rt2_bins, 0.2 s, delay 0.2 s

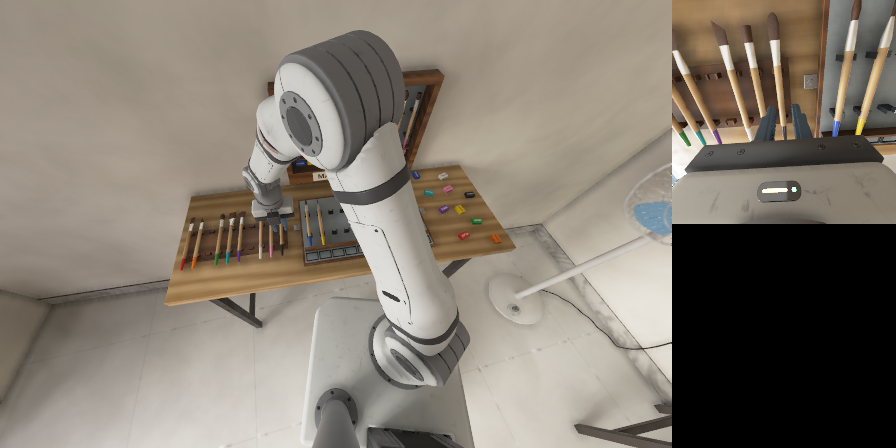R 374 365 48, 0 1 -100, 24 -97 -1, 22. Base. Camera -6 156 655, 55 4 -83, 8 -100 0

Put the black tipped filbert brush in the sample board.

0 128 128 128 128 128 128 203 128 128 128
